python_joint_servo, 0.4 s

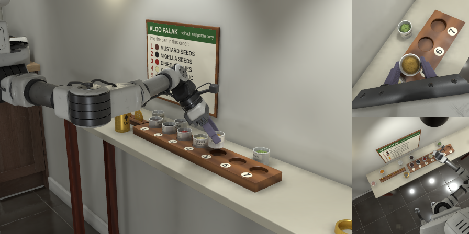R joints 78 90 -90 110 -124 78 73, 777 -263 83, 46 -35 -82, -61 -79 0, 50. Torso joints 669. Camera 27 -1226 536, 51 81 -31, 85 -53 0
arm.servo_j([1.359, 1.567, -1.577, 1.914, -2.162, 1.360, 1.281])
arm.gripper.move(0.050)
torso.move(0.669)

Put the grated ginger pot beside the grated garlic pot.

arm.servo_j([1.354, 1.558, -1.589, 1.903, -2.175, 1.349, 1.279])
arm.gripper.move(0.044)
